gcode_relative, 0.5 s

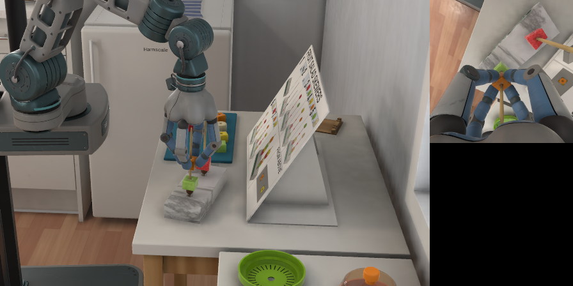R 382 -357 127, 0 -1 -100, 93 -37 0, 19, tips 0 -18 157, 19 0 158, 0 20 158, -20 0 157. Base. Camera 337 -1705 810, 6 90 -43, 100 -6 2

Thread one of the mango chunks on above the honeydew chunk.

G91 G1 X-0.2 Y0.6 Z-18.7 A0.0 B0.0 C0.0 S4.5
